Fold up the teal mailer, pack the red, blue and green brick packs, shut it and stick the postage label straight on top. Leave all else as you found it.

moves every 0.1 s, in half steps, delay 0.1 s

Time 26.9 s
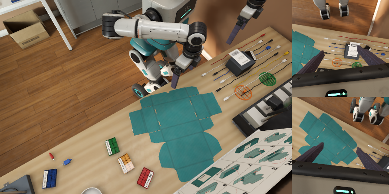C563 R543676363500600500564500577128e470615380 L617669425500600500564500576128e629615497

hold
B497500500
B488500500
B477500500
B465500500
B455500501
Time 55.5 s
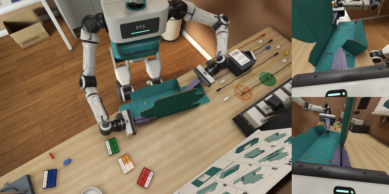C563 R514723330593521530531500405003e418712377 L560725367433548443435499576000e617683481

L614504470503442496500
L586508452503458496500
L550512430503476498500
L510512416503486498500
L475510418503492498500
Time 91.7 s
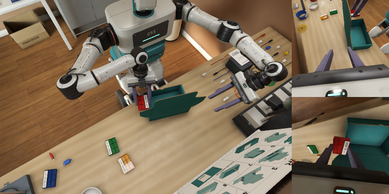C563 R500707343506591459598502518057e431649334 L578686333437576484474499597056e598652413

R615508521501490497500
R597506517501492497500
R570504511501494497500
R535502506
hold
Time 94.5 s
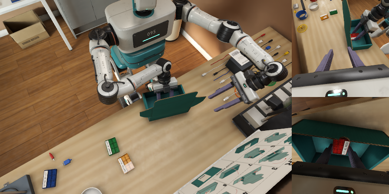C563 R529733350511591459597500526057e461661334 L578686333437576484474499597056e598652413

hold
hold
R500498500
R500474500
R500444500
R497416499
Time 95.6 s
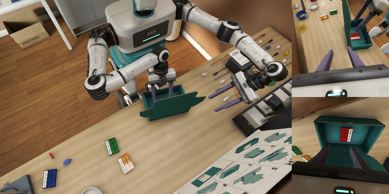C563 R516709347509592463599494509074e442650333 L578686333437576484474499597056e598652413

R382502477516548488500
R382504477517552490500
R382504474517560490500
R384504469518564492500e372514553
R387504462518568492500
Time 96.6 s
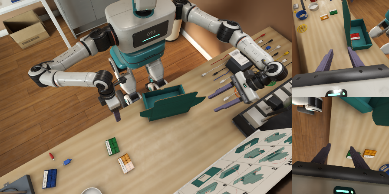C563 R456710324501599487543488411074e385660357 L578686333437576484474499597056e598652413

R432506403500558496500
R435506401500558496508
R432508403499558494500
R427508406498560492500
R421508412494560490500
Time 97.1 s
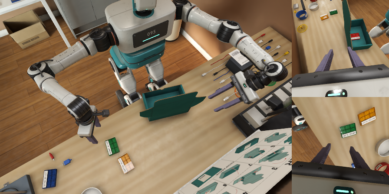C563 R436712297500599489487489401082e385661357 L578686333437576484474499597056e598652413

R417508418490560487500
R410508425488562484500
R405508429486564483500
R401508434483564482500
R400508437483562482500
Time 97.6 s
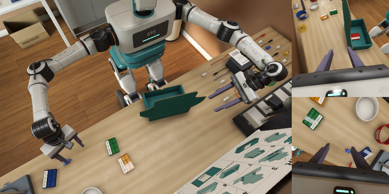C563 R411714276507598479431489428082e381662361 L578686333437576484474499597056e598652413

R400508437485562481500
R400510437485560481500
R414508445484552484500
R432506456487542489500e505496493
R461502471492526493500e505496493
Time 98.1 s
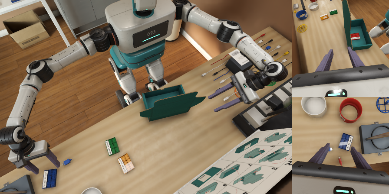C563 R384716261508592463403499476082e382662360 L578686333437576484474499597056e598652413

R489500488e503498496
L500502500
hold
hold
hold
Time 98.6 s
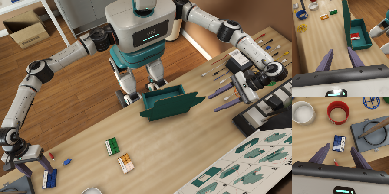C563 R381716258507591460401500484082e382662360 L578686333437576484474499597056e598652413

R502502499
hold
hold
hold
R506520494500502500500
R509540488500504500500
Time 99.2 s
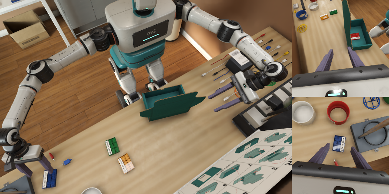C563 R381717258507591460401500484082e382662360 L578686333437576484474499597056e598652413

R507558480
R505564476500502500500
R506554478
R504540482500500500493
R501520490
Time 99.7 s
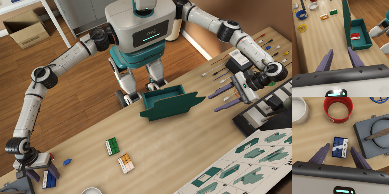C563 R383732253506591460401500486082e387665355 L578686332437576484474499597056e598652413

hold
R500498500498500501493
hold
R498500501500500500493
R500500500
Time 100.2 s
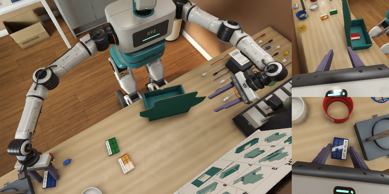C563 R383734252506591460401500486063e388666354 L578686333437576484474499597056e598652413

R500500500500500500493
hold
R500500500500500500493
hold
hold
R500496500
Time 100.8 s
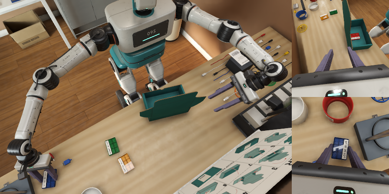C563 R383734252506591460401500486057e388666354 L578686333437576484474499597056e598652413

R500472500
R505444502
R533434514
R561438528
R585454537500498500500
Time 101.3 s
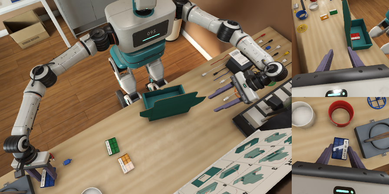C563 R388722254506591459401500486057e386664356 L578686333437576484474499597056e598652413

R600472543502496499500
R606482546502496499500
R609484547
R607484552502496499500
R601486558
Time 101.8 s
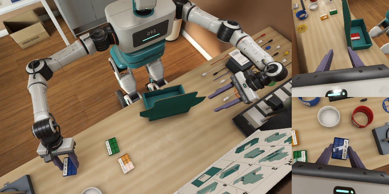C563 R416714267506591459401499484057e381662362 L578686333437576484474499597056e598652413

R594486566502496499500
R589488576
R578490587
R569492594502496499500
R560494599
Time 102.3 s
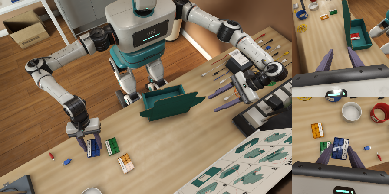C563 R442710291507591459402499481057e379662364 L578686333437576484474499597056e598652413

R554494605
R552494606502498499500
R552494606504496500500
R554494605514496501500
R559490602523498503500e544492443 Le500498500
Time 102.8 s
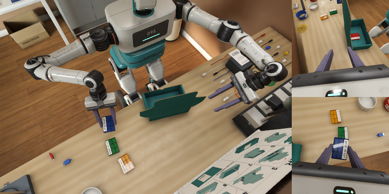C563 R455709317508592461402499479057e378661365 L578686333437576484474499597056e598652413

R571490591525498507500e572486420
R583492579519496510500e600482408
R597500563506496506500
R608504545490498499500
R614506532483498494500e628484438
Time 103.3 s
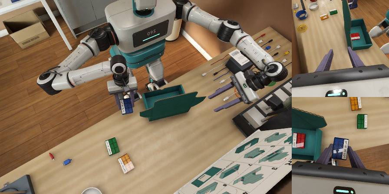C563 R481707340504595470403496476057e408658340 L578686333438577484474499597056e598651413

R618506526483498491500e629470455
R617506524488498491500e624464472
R616504522493498492500e620464485
R615502521497498495500e620472497
R610502521
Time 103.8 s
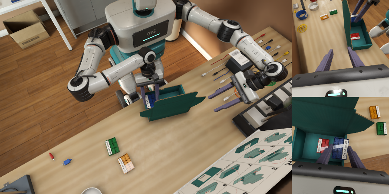C563 R513709347509591461403499476057e444649333 L578686333437576484474499597056e598651413

R595502518
R574502514501498497500
R541500507
hold
hold
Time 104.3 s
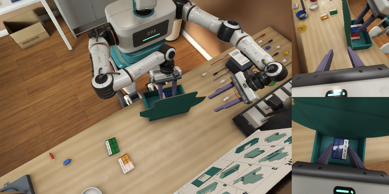C563 R529709350510591461403500475057e460649335 L578686333437576484474499597056e598651413

hold
hold
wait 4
R497522499
R496548497
R499568498
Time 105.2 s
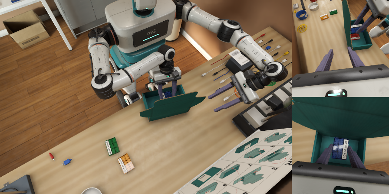C563 R529711350510591461403500475057e459650335 L578686333437576484474499597056e598651413

R500576500
R498564501
R500544500500500500517
R501522502
hold
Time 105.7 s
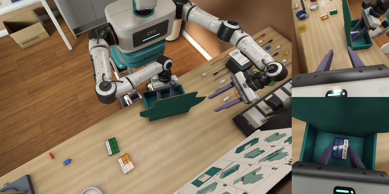C563 R528729350510591461403500475057e460660334 L578686333437576484474499597056e598651413

R500500500
hold
hold
R500494500
R500470500
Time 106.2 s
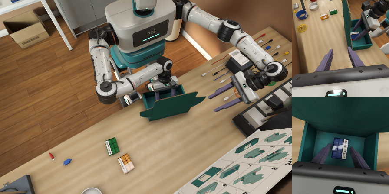C563 R529729350510591461403500475074e460659334 L578686333437576484474499597056e598651413

R497440499
R485418497e479448500
R464414493501498502500e461448499
R428444485502496503500
R397482480504496503500
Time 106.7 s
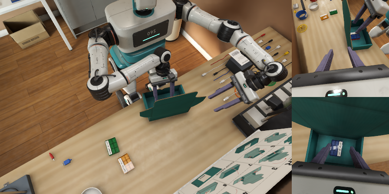C563 R520710348510592461404499473074e450649333 L578686333437576484474499597056e598651413

R382498477502496503500
R380500478503494505508
R382500477509494509500
R381498475517496514500
R382496474520496512500
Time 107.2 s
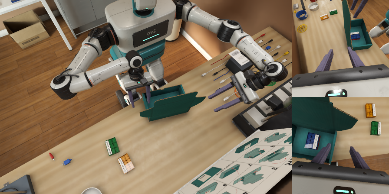C563 R487709341507595469405496468077e412653338 L578686333437576484474499597056e598651413

R384498469518496508500
R393506452505496502500
R407514433493494495500
R428520412484494493500
R451520397483496494500
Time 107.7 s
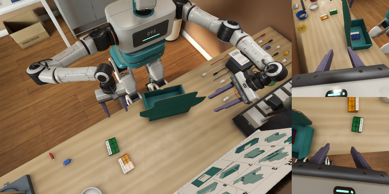C563 R462711328509596473407498463082e385659356 L578686333437576484474499597056e598651413

R465520389488498495500
R474518388494498497500
R481516405495496496500
R488512429
R494506460
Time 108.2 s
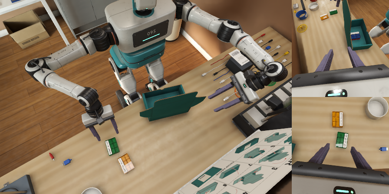C563 R453716300514593466408500460082e380661363 L578686332437576484474499597056e598651413

hold
R503500498
hold
R502504499
R504520495
